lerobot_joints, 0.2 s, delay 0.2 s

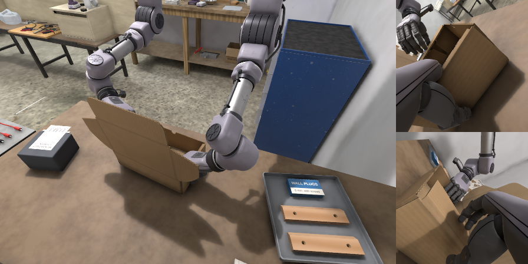R joints 6 -2 77 65 -63 -114, 483 -66 89, 48 34 -81, 3 91 40, 55, tips 15 13 124, 24 86 125, 5 81 125, -14 81 122, -35 81 109. L joints 26 4 42 53 -72 -126, 492 176 18, 26 -15 -95, 18 98 -11, 5, tips 14 -38 124, 22 -59 124, 5 -57 126, -12 -56 121, -31 -63 109. Torso joints 705. Base. Camera 802 357 561, -65 -32 -69, -45 89 1
{"right_j1.pos": 5.6, "right_j2.pos": -2.0, "right_j3.pos": 77.0, "right_j4.pos": 64.9, "right_j5.pos": -62.9, "right_j6.pos": -114.0, "right_grip.pos": 57, "right_thumb_x.pos": 15.0, "right_thumb_y.pos": 13.2, "right_thumb_z.pos": 124.4, "right_index_x.pos": 24.1, "right_index_y.pos": 86.0, "right_index_z.pos": 125.1, "right_middle_x.pos": 5.0, "right_middle_y.pos": 80.7, "right_middle_z.pos": 125.1, "right_ring_x.pos": -13.8, "right_ring_y.pos": 80.7, "right_ring_z.pos": 121.9, "right_little_x.pos": -35.2, "right_little_y.pos": 81.1, "right_little_z.pos": 109.4, "left_j1.pos": 26.3, "left_j2.pos": 4.1, "left_j3.pos": 41.8, "left_j4.pos": 52.6, "left_j5.pos": -71.8, "left_j6.pos": -125.8, "left_grip.pos": 5, "left_thumb_x.pos": 14.4, "left_thumb_y.pos": -38.0, "left_thumb_z.pos": 123.8, "left_index_x.pos": 21.5, "left_index_y.pos": -59.0, "left_index_z.pos": 124.4, "left_middle_x.pos": 5.0, "left_middle_y.pos": -56.6, "left_middle_z.pos": 125.6, "left_ring_x.pos": -11.5, "left_ring_y.pos": -55.5, "left_ring_z.pos": 120.9, "left_little_x.pos": -31.3, "left_little_y.pos": -62.5, "left_little_z.pos": 109.1, "t1.pos": 705.0, "forward.pos": 0.0, "left.pos": 0.0, "turn_left.pos": 0.0}

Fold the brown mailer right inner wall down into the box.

{"right_j1.pos": 5.4, "right_j2.pos": -5.3, "right_j3.pos": 77.5, "right_j4.pos": 56.0, "right_j5.pos": -62.0, "right_j6.pos": -112.6, "right_grip.pos": 47, "right_thumb_x.pos": 15.0, "right_thumb_y.pos": 17.4, "right_thumb_z.pos": 124.4, "right_index_x.pos": 23.0, "right_index_y.pos": 79.3, "right_index_z.pos": 125.1, "right_middle_x.pos": 5.0, "right_middle_y.pos": 76.3, "right_middle_z.pos": 125.1, "right_ring_x.pos": -13.7, "right_ring_y.pos": 76.2, "right_ring_z.pos": 121.9, "right_little_x.pos": -34.0, "right_little_y.pos": 76.2, "right_little_z.pos": 109.4, "left_j1.pos": 26.5, "left_j2.pos": 3.9, "left_j3.pos": 40.3, "left_j4.pos": 52.5, "left_j5.pos": -70.8, "left_j6.pos": -126.6, "left_grip.pos": 0, "left_thumb_x.pos": 16.2, "left_thumb_y.pos": -49.9, "left_thumb_z.pos": 119.9, "left_index_x.pos": 21.5, "left_index_y.pos": -53.0, "left_index_z.pos": 122.8, "left_middle_x.pos": 5.0, "left_middle_y.pos": -52.2, "left_middle_z.pos": 123.9, "left_ring_x.pos": -11.5, "left_ring_y.pos": -54.9, "left_ring_z.pos": 120.6, "left_little_x.pos": -31.4, "left_little_y.pos": -62.1, "left_little_z.pos": 109.0, "t1.pos": 704.3, "forward.pos": -0.1, "left.pos": -0.1, "turn_left.pos": 0.0}
